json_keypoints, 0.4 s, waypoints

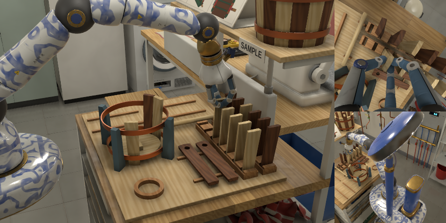R 701 -70 1056, 29 11 -95, 0 -99 -12, 6, tips 0 -18 146, 6 5 145, -6 5 145. Base. Camera 171 -1031 1565, 31 84 -44, 93 -36 -2
{"arm": {"points": [666.0, -83.1, 1169.8, 701.1, -57.2, 1057.3, 701.0, -82.6, 1054.3], "thumb": [0.0, -17.7, 146.0], "index": [5.5, 4.8, 145.0], "middle": [-5.8, 4.6, 145.2]}, "base": [0.0, 0.0, 0.000]}

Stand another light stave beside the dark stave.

{"arm": {"points": [649.8, -78.1, 1195.3, 679.8, -52.6, 1081.5, 683.6, -72.2, 1079.9], "thumb": [0.0, -1.1, 137.6], "index": [-9.4, -7.2, 134.0], "middle": [9.2, -7.4, 133.2]}, "base": [0.0, 0.1, 0.000]}
